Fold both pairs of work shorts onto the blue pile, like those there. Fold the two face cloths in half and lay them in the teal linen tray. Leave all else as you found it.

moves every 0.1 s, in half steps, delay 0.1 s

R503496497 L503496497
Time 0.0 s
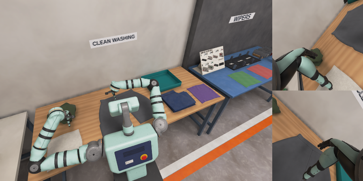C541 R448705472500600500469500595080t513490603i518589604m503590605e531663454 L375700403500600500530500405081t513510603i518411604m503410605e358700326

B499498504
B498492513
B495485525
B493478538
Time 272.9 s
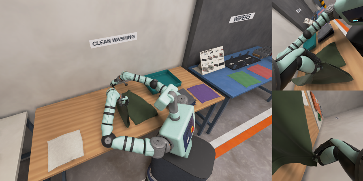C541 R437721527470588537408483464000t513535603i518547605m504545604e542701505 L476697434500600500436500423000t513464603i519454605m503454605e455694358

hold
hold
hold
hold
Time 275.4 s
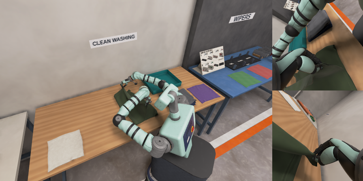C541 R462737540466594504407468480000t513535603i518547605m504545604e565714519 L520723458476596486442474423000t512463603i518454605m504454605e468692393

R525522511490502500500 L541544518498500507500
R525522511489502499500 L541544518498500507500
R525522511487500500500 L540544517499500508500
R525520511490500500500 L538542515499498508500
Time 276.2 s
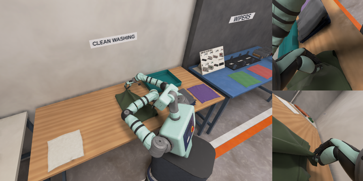C541 R470747545466593490408465485000t513535603i518547605m504545604e571721521 L535741466466592482446465424000t512463603i518454605m504454605e481698409

L501498494t502488495i499510496m500504498
hold
Lt501487495
hold
L500496497t502487495
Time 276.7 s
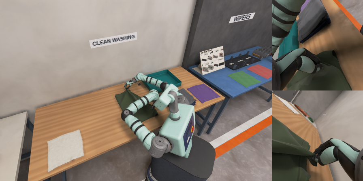C541 R470747545466594490408465485000t513535603i518547605m504545604e571721521 L535741465467593482446465423000t512464604i519454606m503454605e481698409

hold
hold
R508504501494502499500 L510510502498500501500
R514510504492502499500 L520524509498500504500
R515514506492502499500 L525528511
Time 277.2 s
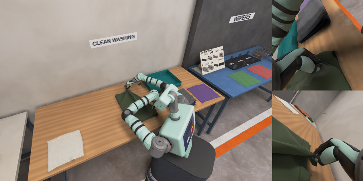C541 R471748545466593488407465487000t513535603i518547605m504545604e571722521 L536743466466592481446464424000t512463604i519454606m503454605e482699409

R514512504490500500500 L525528511500500503500t502486494i498512495m500505498
R515512503490500500500 L523528509498500504500t502487495i498511496m500504498
R515514503489502499500 L523528509498500504500t502486494i498512495m501505498
R515514506489502499500 L523528509501500504500t502487495i499511495m501504498
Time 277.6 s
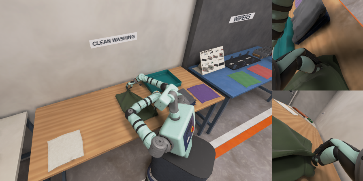C541 R474752547466592481407464490000t513535603i518547605m504545604e572724520 L541750469463591480447461424000t512463604i518454606m503454605e487702414

R514512504492500499500 L522526508500500503500t503485494i499512495m501505498
R510506500 L514516504t502487495i499511496m500504498
hold
R502496496500500500500 L500496497
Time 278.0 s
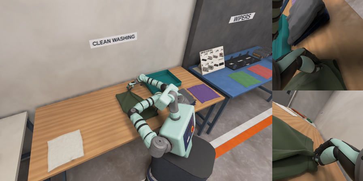C541 R476755548467591476407464492000t513535603i518547605m504545604e572726520 L544755471461590479448460425000t512463604i517454606m503454605e492704417

Lm501505498
hold
hold
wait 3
R504494499502500499500t503525487i498481491m500493497 L503498500502500499500t502488495i500510496m500504498
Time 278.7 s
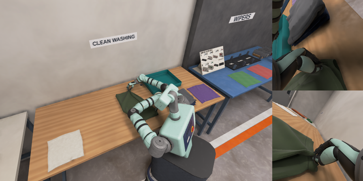C541 R476755548467591476407464492000t513535603i518547605m504545604e572726520 L544755471462590479448460425000t512464604i517454606m504454605e492704417

R507494499502500496500t502513494i499490496m500498499 L504498502503500497500t502495498i500506498m500502499
R507496499502500496500t500499500i499500499m500503501 L506498501503500495500t501504500i500499499m500497500
R507496499502500496500t500494501i499503500m500505501 L507498499503500495500t501505500m500498500
R508496501503502495500t500491501i499506500m500508501 L507498499505498493500t501510500i500494499m500494500
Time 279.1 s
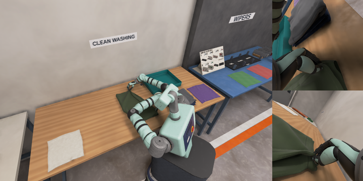C541 R477755548469592477406466492001t513534603i518547605m504546604e572725520 L545755472464591481447463424000t512466604i518454606m503453605e491706417

R511494501503502495500m500505501 L508496501505498491500t501506501i500496500m500497500
R514494501502502493500t500494500i500505500m500505500 L511496504507498489500t500507500i500493500m500495500
R517494504504504492500t500497500e504484505 L514494504507498489500t500503500i500497500
R518492506504506492500t500497500i500503500m500503500 L517494504508496488500t500504500i500495500m500495500
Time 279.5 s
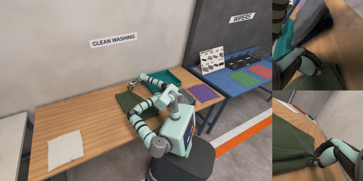C541 R480755550473594480404471493015t513525604i517553605m504553605e573724521 L548755473471594484446470422014t513474604i518448605m503448605e490708416

R521490506502506490500t500497500i500503500m500503500 L518494506510496484500i500498500m500497500
R522490505504506489500t500496500i500503500m500504500 L516492507510496484500t500504500i500496500m500496500
R519488505504508489500i500503500 L515488509510494484500
R521484503505508488500t500497500i500503500m500503500 L513484510510492484500t500504500i500496500m500496500
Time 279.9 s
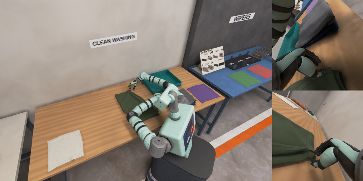C541 R484754552479596484402479497023t513522604i517557605m504557605e577720523 L552754476482598490446482418022t513478604i518444605m503443605e489712415

R520478502505510488500t500497500i500503500m500503500 L509482511509492485500m500498500
R519470498505514488500t500496500i500503500m500503500 L502474509510492487500t500504500i500496500m500497500
R521464493507514489500i500503500m500503500 L494468508510490487500
R522458489507516489500t500496500i500503500m500503500 L481462502507486486500t500504500i500496500m500496500e480508485
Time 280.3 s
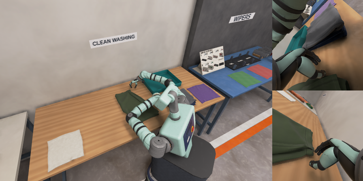C541 R489749553487599489401488505030t513518604i517561605m504561605e581715524 L553750479494600496450494414029t513482604i518439605m503440605e488714414

R521454485507518489500i500503500m500503500 L472454500507484489500i500498500
R522452482507518489500t500496500i500504500m500503500 L462450498507482489500t500504500i500497500m500496500
R522448479507518489500 L457446494505480491500
R523446478507518489500t500496500i500504500m500504500 L455446493505480491500t500504500i500496500m500496500
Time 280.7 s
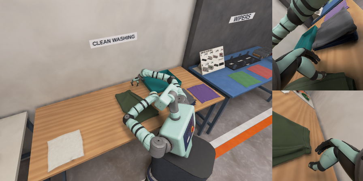C541 R494740551494600496402495519038t512514604i517565605m504564605e588706525 L546740479503600501461502408037t512485604i518436605m503436605e482713410

R523450481507518489500 L458450493504482492500
R515470487m500502500 L475468495501490494500
R505488493
L500496500
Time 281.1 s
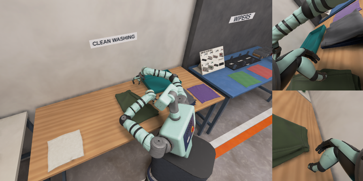C541 R498732548500600500404500529044t512511604i517568605m504568605e591700525 L539732478508600504471506404043t512488604i518433605m503432605e477708406

R500496497500500500500
hold
hold
R500496497
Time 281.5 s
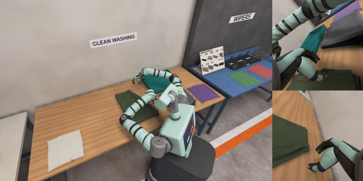C541 R498732548500600500404500529044t512511604i517568605m504568605e591700525 L539732479508600504471506404044t512489604i518433605m503432605e477708406

hold
R501502486500504500500t500498500i500502500m500502500 L481498495501494502500t500501500i500499500m500499500
R500508466500512500500 L446496488500486503500
R500512453500516500500t500496500i500504500m500504500 L421494482497482503500t500502500i500498500m500499500
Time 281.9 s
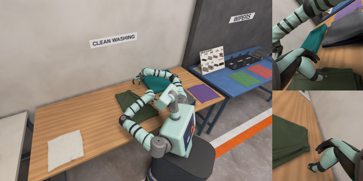C541 R498733546500600500405500531045t512510604i517569605m504568605e592700525 L536732478507600504474506403044t512489604i518432605m503432605e476708405

R501514448500518500500 L415494482497482503500i500499500
R502516449500518500500t500495500i500504500m500504500 L416494483498480504500i500499500m500499500
R502514452500518500500m500503500 L418496485498480504500i500499500
R502514452499518498500t500496500i500504500m500504500 L418496485497480503500t500502500i500498500m500498500
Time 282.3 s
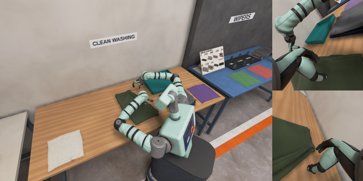C541 R498737534500600501411499546055t512505604i517573605m504573605e594699525 L514732474504600503491503400047t512490604i518431605m503431605e466707393

R501514450499518498500t501497500 L416494483497480503500
R501514448500516500500t501496500i500504500m500504500 L416494483498482504500m500498500e478504464
R502516449500516500500e482500500 L416496483498482504500e482506466
R502516452500518500500t500496500i500503500m500504500 L418496485498480504500t500502500i500499500e485502469
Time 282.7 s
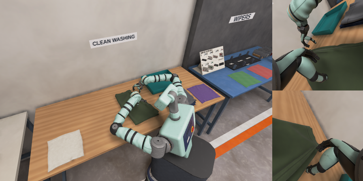C541 R498741525500600501417500556062t513502604i518577605m504577605e592699525 L498731472502600502503502400050t512492604i518429605m503429605e462706386

R500516453499516498500t500496500i500503500m500504500 L422494487498480504500m500499500
R500522456499514498500i500503500 L430498488497480503500i500498500m500499500
R498524460500512500500t500498500 L440500490498480501500
R499526464500510500500t500498500i500502500m500502500 L447504492498482501500t501501500m500499500
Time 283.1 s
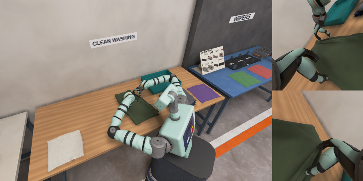C541 R498746515500600501425500566070t513498604i518581605m503581605e588699525 L481731469501600500519500402053t512493604i518428605m503428605e459706379

R496528467500508500500 L454504494500482503500
R497530471500506500500i500502500 L458504496501482502500t500502500i500499500m500498500
R500528474499506498500i500501500m500501500 L462504498500484500500t500501500
R501524479 L469502500500486500500
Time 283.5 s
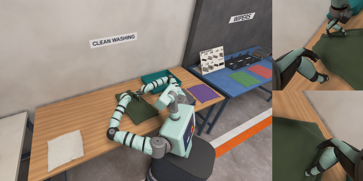C541 R497754508500600500429500571074t513496604i518583605m503583605e582703524 L469733468500600499533499406056t513495604i518427605m503426605e458706376

R501520486500502500500 L477502501501486502500
R505516493 L486502501501488502500
R507514499 L491502505500492500500
R511508507 L495502507500494500500
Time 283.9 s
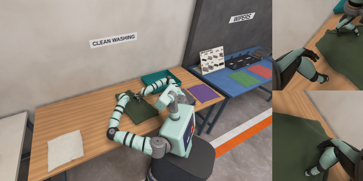C541 R498758507500600500430500571074t513496604i518583605m503583605e581705524 L465734469500600500541500409056t513495604i518427605m503426605e458706376

R515504511 L498502507
R517500514 L499502506501498502500
R520498518 L501502504
R522496518 L501502504500498500500
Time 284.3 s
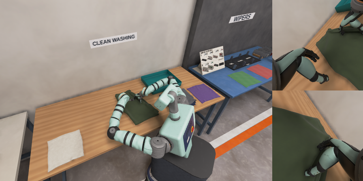C541 R501760510500600500430500571074t513496604i518583605m503583605e585706525 L464735471500600500543500410056t513495604i518427605m503426605e459706378

R522496518 L502502506
R521498519 L501502507
R521498519 L499502506
R524496519500502500500 L501502504
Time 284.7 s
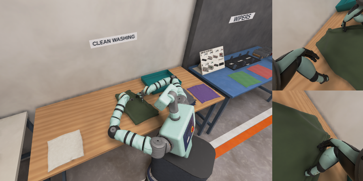C541 R506760515500600500430500571074t513496604i518583605m503583605e592704525 L464737473500600500544500410056t513495604i518427605m503426605e460707380

R522496518 L501502504500498500500
R521496516 L501502504
R522496518 L502502506
R521496519 L502502506
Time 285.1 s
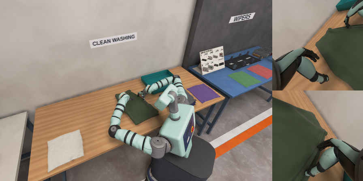C541 R511760519500600500430500572074t513496604i518583605m503583605e597702525 L464738475500600499545499410056t513495604i518427605m503426605e460707382

R521496519 L499500506501498502500
R522498518 L499500506
R522498518 L501502504
R521494516 L501502504
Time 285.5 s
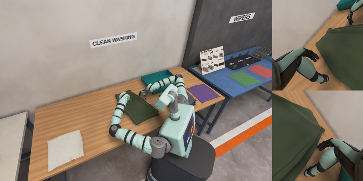C541 R515760524500600500430500572074t513496604i518583605m503583605e603700524 L464739477500600500545500411056t513495604i518427605m503426605e461708383

R520488512500502500500 L502502506
R518480503500504500500t500504500i500498500m500499500 L502504506500498500500
R515470496500508500500t500509501i500495501m500497500 L502506506
R511460488502510499500t500502500i500498500m500499500 L504506507
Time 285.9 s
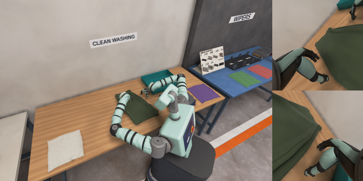C541 R519757526500600500432500573071t513498604i518582605m503583605e608698523 L465740479500600499546500411056t513495604i518427605m503426605e462708385

R510454481500512500500t500510501i500493501m500496500 L505508506
R511452478500514500500t500501500i500499500m500498500 L505508506
R511450478500514500500t500503500i500499500 L504508507
R509460482500510500500t500513499i500492500m500495500 L504504505
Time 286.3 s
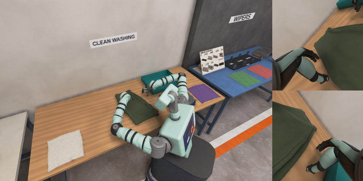C541 R522748523500600500439500580061t513505605i518577606m504579605e609694522 L465743481500600499546500411056t513495604i518427605m503426605e463710387

Rt500498500i500501500m500499500 L503500500
Ri500501499m500498500
R500496497i500503499
hold
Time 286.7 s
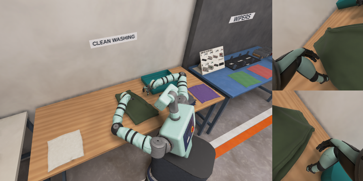C541 R522745522500600500442500581059t513505605i518576605m504577605e609693522 L466743482500600499546500411056t513495604i518427605m503426605e463710388

R496504485500502500500t500500499i500499500 L503506497t500501500i500499500
R491518464500506500500t500506500i500496501m500498500 L507522496
R487528449502508499500t500499500i500498500m500499500e448518512 L510534497
R484530446502508499500t500499500i501500500 L512538498
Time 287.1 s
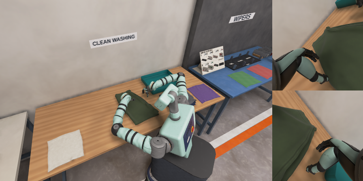C541 R521748517500600500444500583056t513506605i518574606m504576605e606694523 L467747482500600499546500411057t513495604i518426605m503426605e464712388

R483530444500508500500i500501500m500499500 L512538498m500499500
R486530445498506501500 L514538499
R488528458500504500500 L512532498
R495526478 L504524499
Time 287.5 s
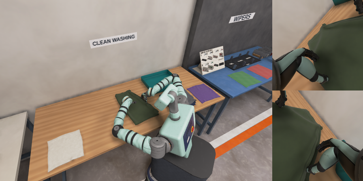C541 R518755505500600500449500586058t513504605i518575606m504575605e594699525 L469756482500600499546500411057t513495604i518426605m503425605e464717388

R498524491 L500520497
R499524496 L502518496
R500518497 L502514496
R500506497
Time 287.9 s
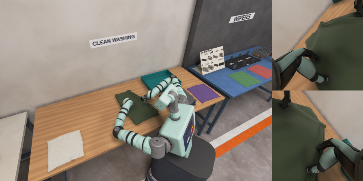C541 R517761504500600500449500586058t513504605i518575606m504574605e590703525 L469761482500600500546500411057t513495604i518426605m503425605e465720388

hold
Lt500501500
Ri500501500 Lt500497500i500503500m500501500
Rt501512500i500493500m500496500 Lt500490500i499507500m500503500
Rt502525497i500485499m500491499 Lt501484499i499511500m500505500
Rt502534493i500478497m500488498 Lt501485499m500506500
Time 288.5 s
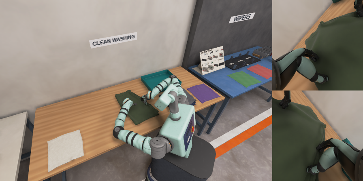C541 R517761504500600500449500586057t512505605i518575606m503574605e590703525 L469761482500600500546500411054t512494604i518427605m503426605e465721388

Rt502531491i500478496m500486498 Lt501484498i500511499m500508500
Rt501517495m500488499 Lt500491499m500507500
Rt500501500i500493499 Lt500496500m500506500
Rt500497502i500497500m500497501 Lt500499500i500502500m500503500
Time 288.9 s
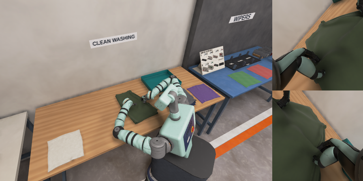C541 R517762504500600500449500586009t514535599i518556603m503559603e590704525 L469761482500600500546500411030t513478603i517438605m503433605e465721388

Rt499489503i500504501m500504501 Lt500504501i500498501m500500501
Rt499481504i500510502m500510502 Lt500509501i500494501m500497501
Rt499480503i500512501m500511501 Lt500511501i500493501
Rt499482502i500512501m500510501 Lt500510500i500493500m500497500
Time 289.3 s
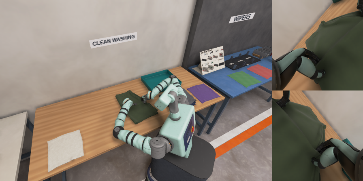C541 R517762504500600500449499586021t514526603i518558604m503560604e590703525 L469761482499600500546500411032t513481604i517438605m503434605e465721388

Rt499486500i500510500m500507500 Lt500508500i500494500
Rt500489500i500507500m500505500 Lt500507500m500498500
Rt500491500i500505500
Rt500503500i500499500m500500501 Lt500496500i500501500m500500501
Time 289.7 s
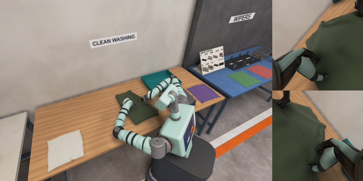C541 R517761503500600500449500586047t512510604i518569605m503569605e590703525 L469761482500600500546500411045t513490604i517432605m503432605e465721388

Rt501517499i500490500m500495500 Lt500486499i500508500m500504500
Rt502530494i500482498m500490499 Lt501475496i500514498m500507499
Rt504537488i499476495m500487497 Lt502471492i500518496m500510498
Rt503528489i499480494m500488497 Lt502478493i500515496m500510498
